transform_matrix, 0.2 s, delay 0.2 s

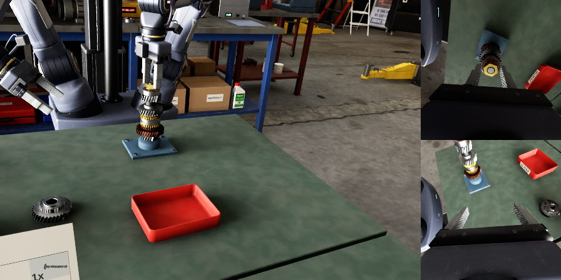R 442 -263 971, 26 72 -64, 94 -34 0, 105. L 451 5 1014, 0 0 -100, 96 28 0, 43. Base. Camera 1486 -346 1362, -79 43 -43, 43 90 10
right matrix: 0.218 0.940 0.263 0.442 0.602 -0.342 0.722 -0.263 0.768 0.001 -0.640 0.971; gripper: 0.105
left matrix: -0.276 0.961 -0.001 0.451 0.961 0.276 0.001 0.005 0.001 -0.001 -1.000 1.014; gripper: 0.043
base: 0.000 0.000 0.000

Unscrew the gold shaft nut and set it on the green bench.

left matrix: 0.618 0.786 -0.002 0.452 0.786 -0.618 0.003 0.004 0.001 -0.004 -1.000 1.014
